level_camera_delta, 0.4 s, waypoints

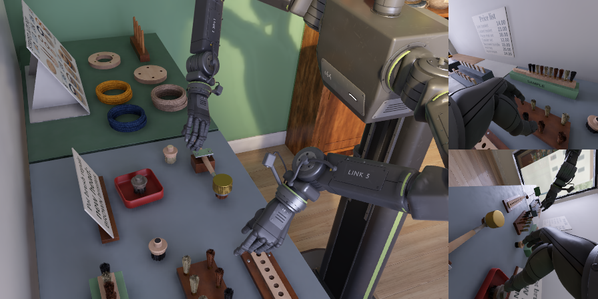R -50 698 958, -42 87 -27, 41 -9 -91, 75, tips 13 -4 105, 18 83 105, 3 84 105, -10 84 102, -23 82 89. L 74 677 596, -52 84 16, 29 -1 96, 29, tips 13 -11 104, 13 -68 105, 5 -36 62, -9 -34 55, -18 -33 50. Base. Camera 1707, 3 60 80, 100 -6 0

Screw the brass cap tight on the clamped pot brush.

done
